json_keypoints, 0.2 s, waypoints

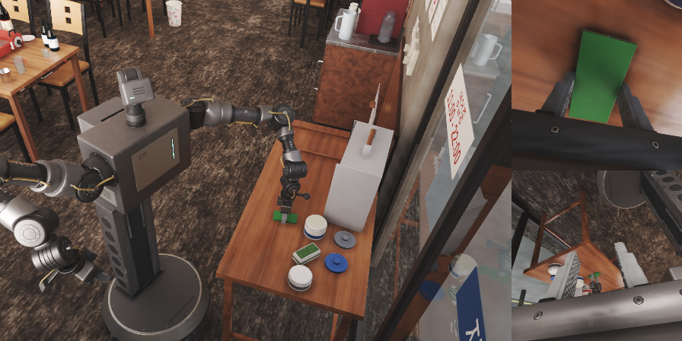R 300 -410 390, 0 44 -90, -100 1 0, 46. L 461 430 12, 0 0 -100, 42 -91 0, 53. Base. Camera 1003 -757 1411, -39 64 -66, 82 57 7
{"right": {"points": [300.6, -463.0, 497.3, 333.5, -409.9, 389.6, 267.3, -409.5, 389.9]}, "left": {"points": [460.7, 430.2, 132.0, 476.3, 397.2, 12.0, 445.9, 463.6, 12.0]}, "base": [0.0, 0.0, 0.000]}

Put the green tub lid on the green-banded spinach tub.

{"right": {"points": [300.5, -463.2, 497.5, 333.7, -410.1, 389.9, 267.5, -409.7, 390.1]}, "left": {"points": [465.1, 427.1, 166.3, 478.5, 398.5, 46.3, 452.6, 456.1, 46.3]}}
